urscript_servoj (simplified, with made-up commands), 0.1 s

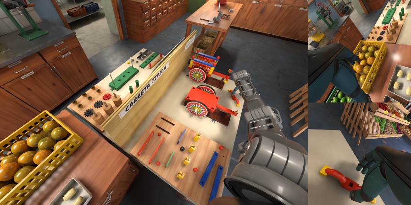R joints -15 56 43 46 14 -77 84, 117 -922 905, 0 0 -100, -72 -70 0, 49, tips 15 15 124, 23 79 126, 6 79 125, -10 40 66. L joints 38 77 5 113 98 -97 2, 420 401 1341, 0 0 -100, -88 47 0, 96, tips 15 12 123, 21 -106 124, 4 -106 125, -13 -107 122. Torso joints 529. Base. Head -48 55. Camera 209 -54 1603, 39 -43 -81, -74 -67 0
right: servoj([-0.2637, 0.9841, 0.7453, 0.8065, 0.2400, -1.3425, 1.4611])
right: rq_move(125)
right: set_thumb([0.015, 0.015, 0.124])
right: set_index([0.023, 0.079, 0.126])
right: set_middle([0.006, 0.079, 0.125])
right: set_ring([-0.010, 0.040, 0.066])
left: servoj([0.6667, 1.3488, 0.0909, 1.9760, 1.7039, -1.6972, 0.0330])
left: rq_move(0)
left: set_thumb([0.015, 0.012, 0.123])
left: set_index([0.021, -0.106, 0.124])
left: set_middle([0.004, -0.106, 0.125])
left: set_ring([-0.013, -0.107, 0.122])
set_torso([0.529])
set_base([0.000, 0.000, 0.0000])
set_head([-0.8303, 0.9524])

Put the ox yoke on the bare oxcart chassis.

right: servoj([-0.2385, 0.9891, 0.7201, 0.7730, 0.2385, -1.3235, 1.4508])
right: rq_move(140)
right: set_thumb([0.015, 0.020, 0.124])
right: set_index([0.023, 0.074, 0.125])
right: set_middle([0.006, 0.075, 0.125])
right: set_ring([-0.010, 0.041, 0.066])
left: servoj([0.6679, 1.3487, 0.0899, 1.9755, 1.7039, -1.6970, 0.0328])
set_base([0.000, 0.000, 0.0001])
